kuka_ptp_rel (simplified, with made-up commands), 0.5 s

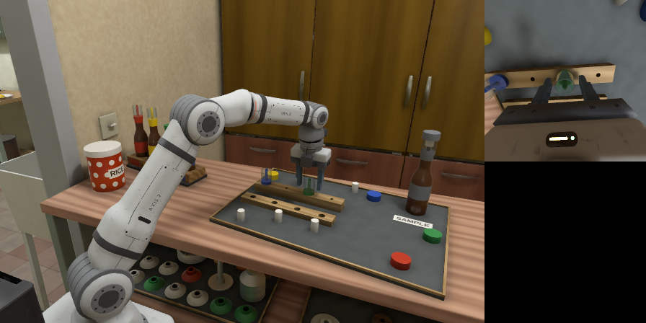R joints 30 34 70 2 72 -24, 615 -317 1198, 8 -1 -100, -12 -99 0, 54. Torso joints 590. Base. Camera -334 -500 1662, 85 37 -38, 39 -92 -1

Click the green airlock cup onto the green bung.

PTP_REL {A1 0.00, A2 0.24, A3 0.69, A4 0.01, A5 -0.92, A6 -0.03}
GRIP(13.9)
